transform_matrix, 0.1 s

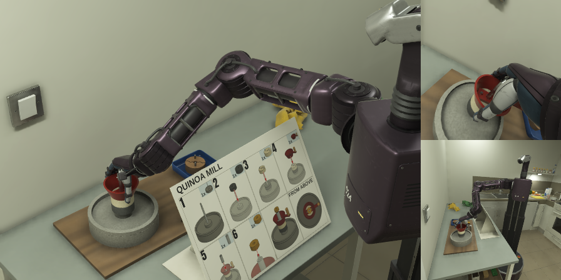R 544 -435 140, 23 -9 -97, 39 -91 17, 81, tips 13 -9 103, 18 87 105, 3 83 106, -11 82 102, -24 80 90. Base. Camera 577 884 1175, -16 -81 -57, -98 19 1
matrix: 0.894 0.387 0.227 0.544 0.415 -0.906 -0.088 -0.435 0.171 0.173 -0.970 0.140; gripper: 0.081; thumb: 0.013 -0.009 0.103; index: 0.018 0.087 0.105; middle: 0.003 0.083 0.106; ring: -0.011 0.082 0.102; little: -0.024 0.080 0.090
base: 0.000 0.000 0.000

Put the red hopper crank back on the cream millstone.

matrix: 0.894 0.388 0.226 0.544 0.415 -0.905 -0.089 -0.434 0.170 0.173 -0.970 0.141; thumb: 0.013 -0.012 0.103; index: 0.018 0.090 0.104; middle: 0.003 0.087 0.106; ring: -0.011 0.086 0.102; little: -0.024 0.084 0.088
